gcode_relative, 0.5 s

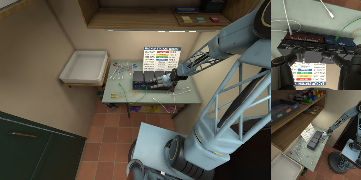R 603 122 185, 38 19 -91, -38 93 3, 50, tips 0 -47 173, 30 125 157, 0 27 160, -30 125 157. Base. Camera 8 224 895, 53 16 -83, 28 -96 0

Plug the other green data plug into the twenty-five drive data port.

G91 G1 X-6.6 Y137.0 Z-0.2 A2.6 B-0.3 C6.8 S27.4
M100 (thumb) 0.0 14.3 -8.8
M100 (middle) 0.0 -3.5 0.3
